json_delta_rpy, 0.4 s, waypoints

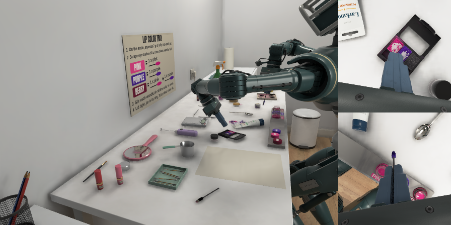R 295 24 146, 4 22 -97, 94 -33 -4, 2. L 334 333 46, -50 -27 -82, -47 88 0, 0. Base. Camera -275 1166 458, 73 -60 -32, -65 -76 -5

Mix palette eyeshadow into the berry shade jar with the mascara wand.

{"right": {"position": {"x": -3.3, "y": -101.8, "z": -8.4}, "rotation": {"roll": -15.1, "pitch": 3.5, "yaw": -5.5}, "grip": 0.00}, "left": {"position": {"x": 0.1, "y": 0.9, "z": 8.6}}, "base": {"forward": -0.1, "left": -0.1, "turn_left": 0.0}}
